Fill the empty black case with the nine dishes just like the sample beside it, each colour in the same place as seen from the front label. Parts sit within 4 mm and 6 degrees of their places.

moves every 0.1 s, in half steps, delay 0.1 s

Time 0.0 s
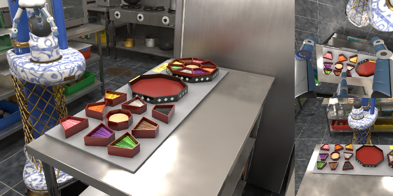C527 R398556504500600501576500565142t500418647i571541647m429541647e369483580

hold
B503499503
B510498512
B519496524
B528494535
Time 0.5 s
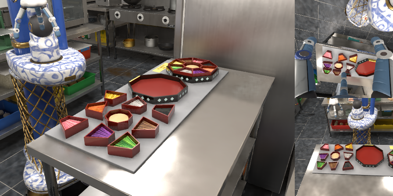C527 R401556503500600500574500567142t500418647i571541647m429541647e370483578

B535493543
B539492549
B542492552
B542492553
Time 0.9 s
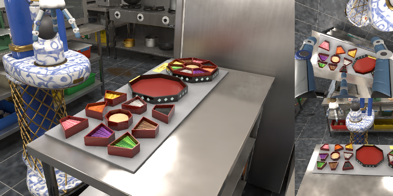C527 R421556496500600501564500576142t500418647i571541647m429541647e380483567

B539493549
B535493543
B528494535
B520496525
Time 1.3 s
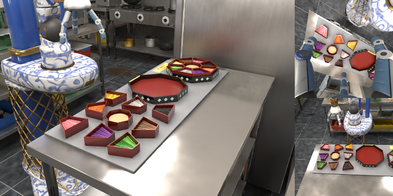C527 R443556491500600501553500585142t500418647i571541647m429541647e393483556

B510498513
hold
hold
hold
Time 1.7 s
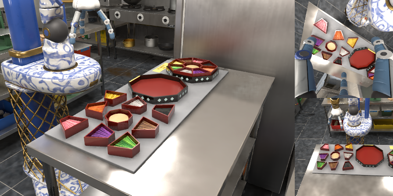C527 R448556491500600501550500586142t500418647i571541647m429541647e397483553

hold
R502502499t500503500i497499500m503498500
R503506498t500509500i493496500m507496500
R509512496500498500500t500512500i490494500m510494500
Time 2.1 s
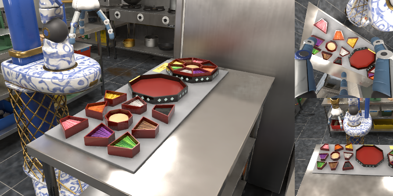C527 R449556490500600501550500586142t500420647i569540647m431540647e397483553

R514518492t500510500i491494500m509495500
R518522491500498500500t500507500i491495500m509495500
R522526489500496500500t500506500i491495500m509495500
R522532489500496500500t500505500i491495500m509495500
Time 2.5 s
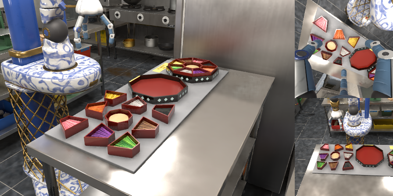C527 R452560489500600501549500587116t500433647i557533647m443533647e400483551

R522536489500496500500t500506500i491495500m509495500
R520540490t500507500i491495500m509495500
R522542489499496498500t500508500i491495500m509495500
R522546489t500508500i490494500m510494500
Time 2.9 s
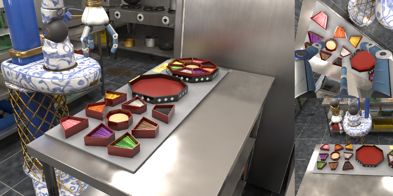C527 R457569486499600501546499589094t500441647i546527647m454527647e406484547

R522548489499498498500t500508500i490494500m510494500
R522548489500496500500t500508500i490494500m510494500
R522550489t500508500i489494500m511494500
R522552489499496498500t500510500i489494500m511494500
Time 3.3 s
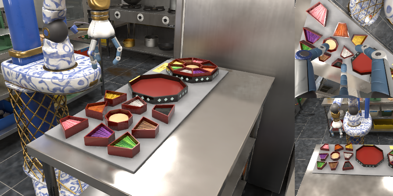C527 R461579484500600501544499590070t500451647i534520647m465520647e413486543

R520550487t500512499i489493499m511493499
R520550487500496500500t500512499i489493499m511493499
R522550489t500513500i493496500m507496500
R522550489499498498500t500512500
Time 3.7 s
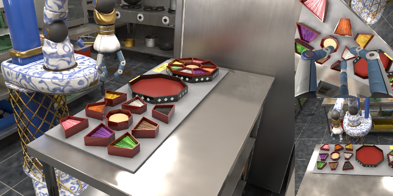C527 R466590481499600501542499591040t500465646i522512646m478512646e421489538

R522548489499496498500t500512500i496498500m504498500
R522546489t500503499i495497498m505497498
R522544489498496501500t500511495i481489491m519489491
R522540489t500504500i499500500m501500500
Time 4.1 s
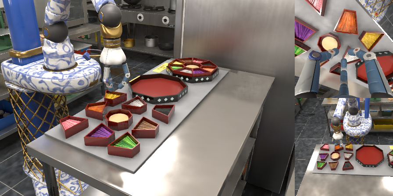C527 R471601479500600501540499592024t500477646i516509646m484509646e428493533

R522536489499496498500t500507498i493496497m507496497
R522534489t500496503i509505504m491505504
R522530489499498498500t500498502
R518524491500498500500t500498502
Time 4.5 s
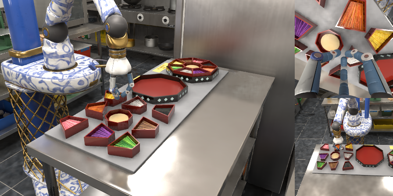C527 R476609477500600500537500593015t500481645i512507645m488507645e434498528

R514518492500496500500
R511512494
R506508498
hold
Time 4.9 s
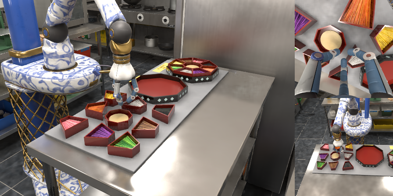C527 R479612475500600500536500593023t500480647i517510646m483510646e438501525

R502500499
hold
R500500500
hold
R500508500
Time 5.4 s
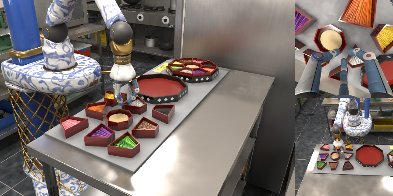C527 R479613475500600500536500593023t500480647i517510646m483510646e438501525

R501520502
R501532502502500499500
R500538500t500503500i498499500m502499500
R499530498t500505500i496498500m504498500
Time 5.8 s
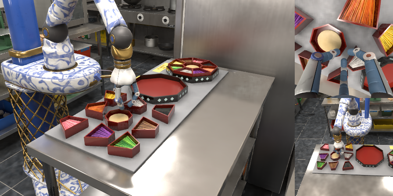C527 R479618475500600501536499593023t500480647i517510646m483510646e439503524

R500520500t500505500e513510500
R500510503t500505500i496498500m504498500e510504503
Rt500505500i496498500m504498500
R500500500t500505500i496498500m504498500
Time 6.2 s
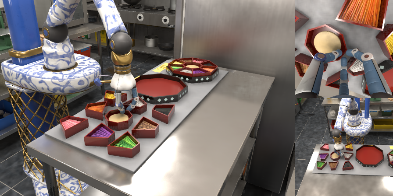C527 R479622475500600501536499593013t500487647i513508647m487508647e442505523

Rt500505500i496497500m504497500
Rt500500499i496497500m504497500
Ri495497500m500499500
Rt500500499i495496499
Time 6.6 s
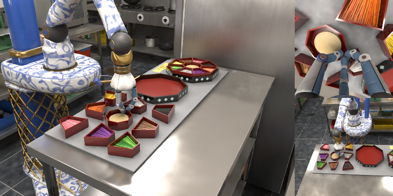C527 R479622475500600501536499593006t500489647i509506647m491506647e442505523

Ri498499499m502498499
Rt500514494i485491489m517490490
Rt500525485i472483475m530483476
Rt500531477i466479464m535480465
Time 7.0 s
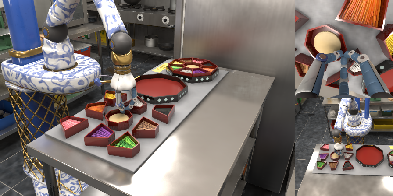C527 R479622475500600501536499593000t500490646i505504646m494504646e442505523

Rt500529478
Rt500529479i467480466
hold
R500496500
R500480500
R500462500
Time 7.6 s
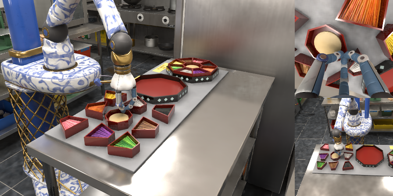C527 R479622475500600501536499593000t500491645i504504645m495504645e441505523

R500442500
R502430503498502501500
R511434514498514501500
R524452529500528500500
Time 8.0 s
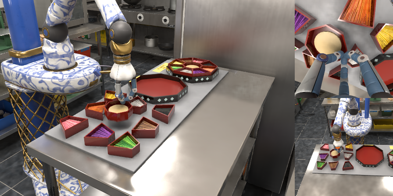C527 R479610476500600500536499593000t500491645i504504645m495504645e437500526

R543474551500548500500
R558492571500564500500
R572500586498580501500
R579500596498590501500
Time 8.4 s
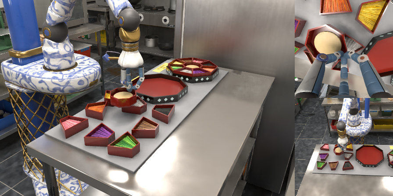C527 R488604486500600500565500576000t500491645i504504645m495504645e439498535

R583502601501592502500e545518567
R583504601503594500500
R581514599500594500500
R578522594500590500500
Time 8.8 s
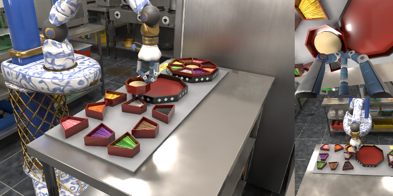C527 R505604507499600500598501519000t500491645i504504645m495504645e448501548

R568526584500580500500
R557528570502566499500
R539524549502546499500
R523516528502530499500
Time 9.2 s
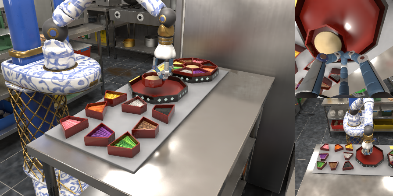C527 R520610526498600500592502462000t500491645i504504645m495504645e457509559

R510508513
R502500503502504499500
R499498498
hold
